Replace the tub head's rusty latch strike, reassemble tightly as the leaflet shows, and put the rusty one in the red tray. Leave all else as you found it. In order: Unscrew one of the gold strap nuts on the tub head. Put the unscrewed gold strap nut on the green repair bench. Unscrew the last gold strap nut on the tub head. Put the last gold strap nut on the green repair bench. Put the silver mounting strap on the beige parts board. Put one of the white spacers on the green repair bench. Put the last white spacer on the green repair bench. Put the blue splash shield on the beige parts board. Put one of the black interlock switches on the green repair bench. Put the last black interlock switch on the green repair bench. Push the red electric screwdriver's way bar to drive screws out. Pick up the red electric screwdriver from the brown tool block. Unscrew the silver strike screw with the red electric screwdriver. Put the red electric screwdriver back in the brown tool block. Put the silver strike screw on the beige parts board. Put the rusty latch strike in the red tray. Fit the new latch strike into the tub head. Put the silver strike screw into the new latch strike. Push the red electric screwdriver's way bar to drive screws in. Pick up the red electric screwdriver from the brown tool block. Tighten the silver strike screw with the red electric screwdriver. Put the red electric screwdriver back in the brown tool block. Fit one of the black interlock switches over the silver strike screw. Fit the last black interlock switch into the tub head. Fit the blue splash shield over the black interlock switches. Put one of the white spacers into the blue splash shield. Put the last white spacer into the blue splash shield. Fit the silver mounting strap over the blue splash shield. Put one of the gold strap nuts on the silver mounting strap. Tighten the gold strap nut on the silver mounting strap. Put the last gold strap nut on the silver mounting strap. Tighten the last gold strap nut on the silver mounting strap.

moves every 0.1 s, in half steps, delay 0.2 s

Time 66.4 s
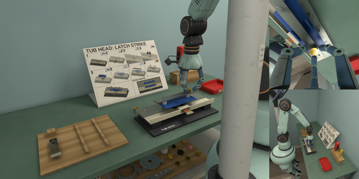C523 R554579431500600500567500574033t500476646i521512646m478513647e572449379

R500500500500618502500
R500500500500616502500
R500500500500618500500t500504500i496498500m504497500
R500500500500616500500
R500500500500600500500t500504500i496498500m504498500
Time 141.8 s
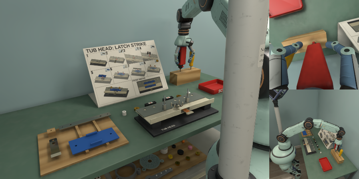C523 R567573520500600500403500525072t500456646i538522647m462522646e574491435

Rt500512500i490494500m510494500
Rt500512500i490494500m510494500
Rt500512500i489494500m510494500
Rt500511500i489494500m510494500
Rt500504499i493496498m506497498
Rt500519492i476486487m524486488
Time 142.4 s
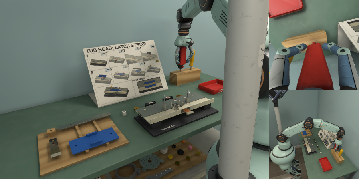C523 R567573520500600500403500525048t500469646i528516647m472516646e574491435

Rt500533481i460477470m540477471
Rt500539475i456474461m545474462
Rt500538476i457474463
Rt500537477i458473463
Rt500536478
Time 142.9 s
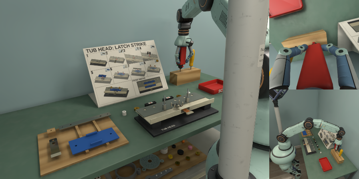C523 R567573520500600500403500525041t500472646i524516646m475515646e574491435

hold
hold
hold
R500496498
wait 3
R500474500i459471464
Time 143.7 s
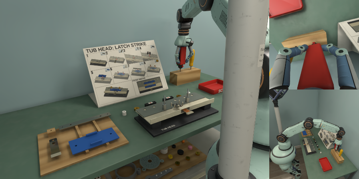C523 R567573520500600500403500525041t500473645i524516646m475515646e574491435

R500450500
R500436498
R500430498
R498422498m542473464
R498420489
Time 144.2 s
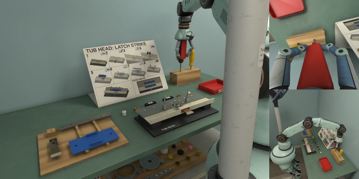C523 R567561520500600500403500525041t500472645i524515646m476515646e574488434

R490430459
R481442426
R472464398
R467486383
R466496379498502500500
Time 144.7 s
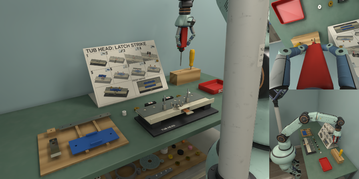C523 R564545509500600500403500525041t500472645i524515646m475515646e573477425

R466496379
R467496377
R466496379
R466496379
R466496379498502502500
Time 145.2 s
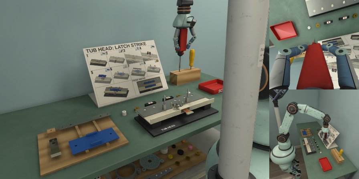C523 R555544476500600501403500526041t500472645i524515646m475515645e572455397

R466494379m542472464
R466494379
R466496380
R467500385498502500500
R473522404
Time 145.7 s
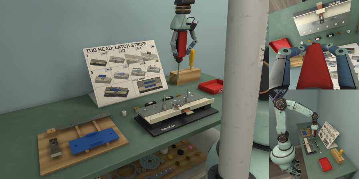C523 R546543443500600501404500527041t500472645i524515646m475515646e575446370

R481544433
R489552467
R496548491
R498528500
R500508500
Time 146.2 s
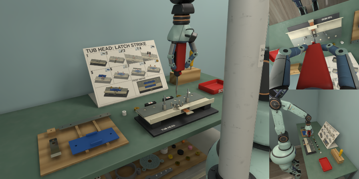C523 R541553424500600501404500528041t500472645i524515646m475515645e581445359

hold
hold
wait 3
R500500502
hold
hold
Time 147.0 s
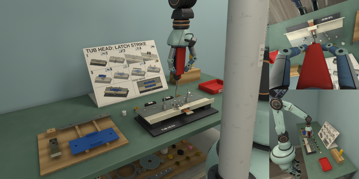C523 R541555424500600500404500528041t500472645i524515646m475515646e579445361

hold
R498510502496500499500
R497522504
R497524504496500499500i459472465
R500516500
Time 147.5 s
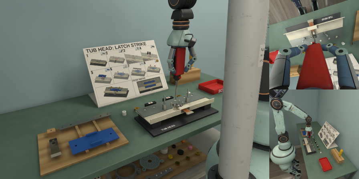C523 R541556424500600499404500528041t500472645i524515646m475515646e578445363

hold
R500500498
hold
hold
hold
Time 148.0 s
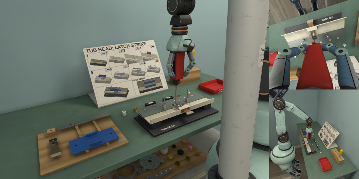C523 R540560425501600497404501528041t500472645i524515646m475515645e576446366

R500502502
R500508502
R500512502
R500512500
R500510500
R500512500i460471466m541472464
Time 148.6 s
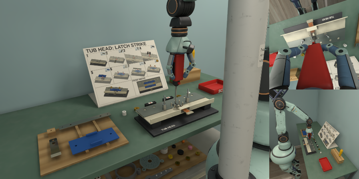C523 R540562425501600497404501528041t500472645i524515646m475515645e576446367

hold
R500510500
hold
hold
hold
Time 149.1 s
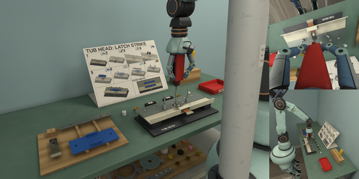C523 R540562425501600497404501528041t500471645i525514645m476514645e575446367

hold
Rt500538477i460473467m540473466
R500510500
hold
hold
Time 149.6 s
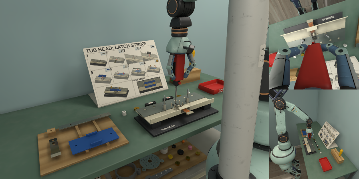C523 R540562425501600497404501528041t500471645i525513645m476514645e575446367

hold
R500510500
hold
hold
hold
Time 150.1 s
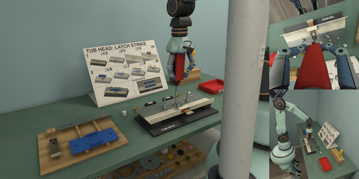C523 R540562425500600497404501528041t500470645i525513645m476513645e576446367

hold
hold
R500510500
hold
hold
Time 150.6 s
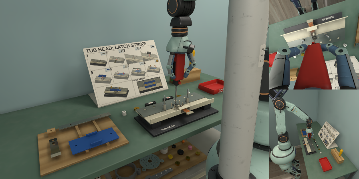C523 R540562425500600497404501528041t500470645i525513645m476513645e576446367

hold
hold
R500502500
R502494500i461473468m540472466
R505490503
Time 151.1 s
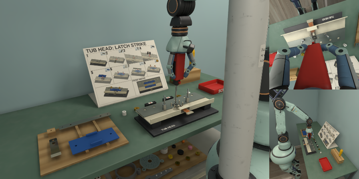C523 R540561425500600497404501528041t500470645i525513645m476513645e576446367

R509484504
R507470504
R505452503
R505432507
R506422520500508500500
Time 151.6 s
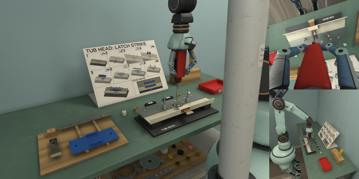C523 R542558426500600497404501528041t500470645i524513645m475513645e577446365

R512442550500546500500
R518472579500584500500
R522492599500600500500
R527498608500606500500
R528500610500606500500
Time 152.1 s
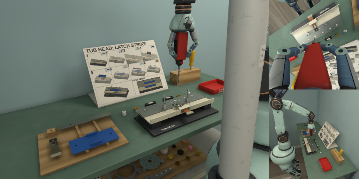C523 R545543436499600498418501557041t500470645i524513645m475513645e578445364

R529500608500604500500
R527502608500606500500
R526502610500608500500
R528502612502606498500
R526500610502604498500
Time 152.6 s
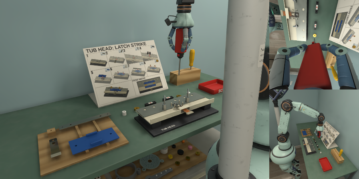C523 R552543466497600498504502600041t500470645i524513645m475513645e572451386

R526500610502606500500
R526500610502606500500i461473469m539472466
R526502610502606500500
R527502608502604500500
R524508601502600500500
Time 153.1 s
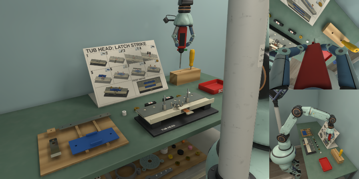C523 R560543496497600500587502550041t500470645i524513645m475513645e572464410

R520516588502588500500
R511532555502554500500
R503540523
R499526504
hold
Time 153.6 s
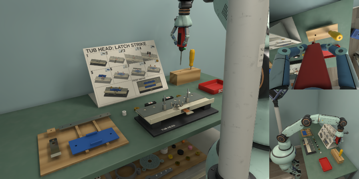C523 R566548520499600502596502471041t500470645i524513645m475513645e574485431

hold
hold
hold
R500502500
R502508500
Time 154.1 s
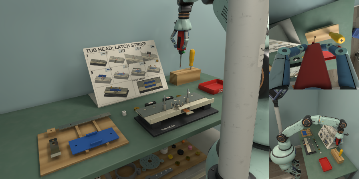C523 R566552520499600503596502471041t500470645i524513645m475513645e574485432

R502510502
R502510502500502500500t500539477i462473470m539472467
R502508500
R502508500
R502508500
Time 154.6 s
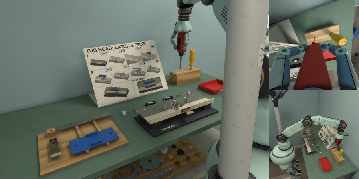C523 R566554521499600503595502470041t500470645i524513645m475513645e574486432

R502508500
R500506500
R500506500
R500506500
R500506500
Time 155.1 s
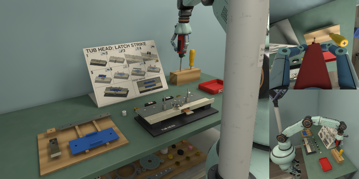C523 R566557521499600503595502470041t500470645i524513645m475513645e574486432

R500506500
R500504500
hold
hold
R500498498
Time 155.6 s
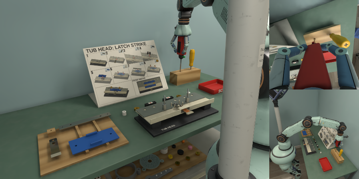C523 R566559521499600503595502470041t500470645i524513645m475513645e574487433

hold
R500504500
R500522500
R500540500
R500554500
R500550500
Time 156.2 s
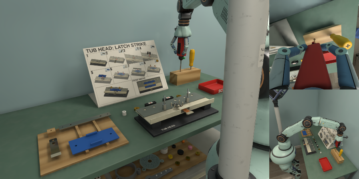C523 R566562521499600503595502470041t500470645i524513645m475513645e574487433

R498536500
R498522500t500527487i473481484m529481482
R500510498t500507498i493495498m507494498
Rt500498500i501500500m499500500
R500498500t500497500i503501500m497501500
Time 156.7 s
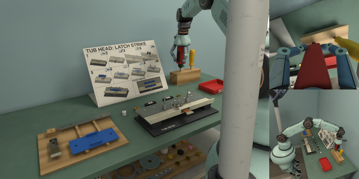C523 R566573521499600503595502470042t500470645i525513646m475513645e574490434

Rt500494500i507504500m494503500
Rt500488500i512507500m489507500
Rt500490501i510507500m490507501
Rt500495501i506504500m494505501
hold
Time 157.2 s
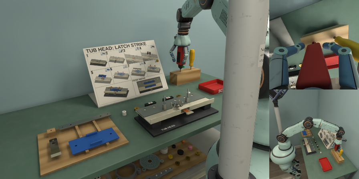C523 R566573521499600503595502470062t500460646i534519646m467518646e574490434

hold
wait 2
R500482500t500499500i501501500m499501500
R500460500
R500436500
R500418500
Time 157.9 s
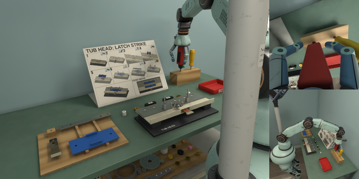C523 R566571521499600503595502470070t500457647i537521646m463522647e574489434

R500414498
R500416498498498500500
R500434500
R500456500
R500478502
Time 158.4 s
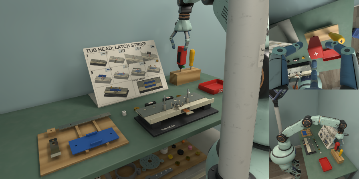C523 R566550521499600503596502471072t500456647i538522646m462522647e574486432

hold
hold
hold
hold
Rt500498501i502501501m498501501
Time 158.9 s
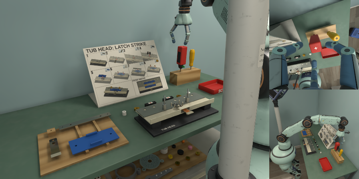C523 R566544521499600502596502471072t500456647i538522646m462522647e574487433

Rt500488503i510506503m490505503
Rt500475503i521512503m479512503
Rt500470500i528516500m472516500
Rt500474497i524514497m476514497
Rt500484497i514508497
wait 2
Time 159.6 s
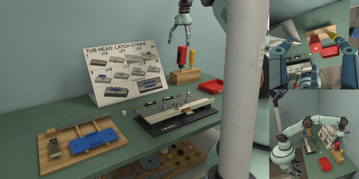C523 R566545521499600502596502471134t500425648i565537648m435538649e574487433

hold
R494498478500488500500t500513500i490494500m510494500
R487498452500474500500
R480494420500458500500t500511499i491495499m509495499
R473496396500444500500t500507499i491495499m508495499
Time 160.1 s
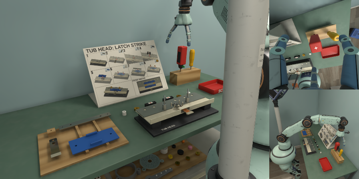C523 R566545520499600502597502474142t500420647i569539647m431540647e574485431

R469494385500436500500t500506500i490495500m509495500
R468498381500432500500t500505500i490494500m510494500
R467506383498430500500t500506500i489494500m511494500
R469514385496426501500t500507500i490494500m510494500
R470528388495420503500t500508500i490494500m510494500
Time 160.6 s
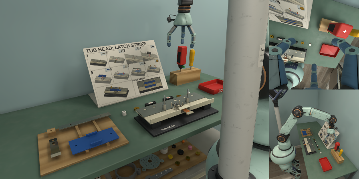C523 R558544493498600502596502526108t500436647i552530647m447531647e572461407

R471538392495416503500t500508500i490494497m510494498
R471544394493414503500t500508500i490494493m510494494
R469548395492414500500t500508500i490494489m510494490
R469548395492414500500t500508500i489494489m511494488
R469548393492414500500t500512494i490494492m510494491
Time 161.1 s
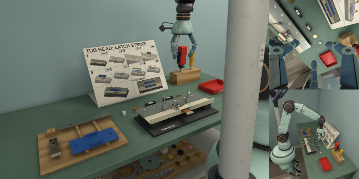C523 R550551462496600497551505586076t500447647i536521644m463521645e572451387

R471546394494414499500t500512490i490495496m510495495
R472548398494416499500t500511489i492495499m509495499
R476556417494432499500t500512491i489494500m511494500
R484566441494452499500t500510495i494496500m509495500
R490578469496474499500t500508498i495497500m505497500
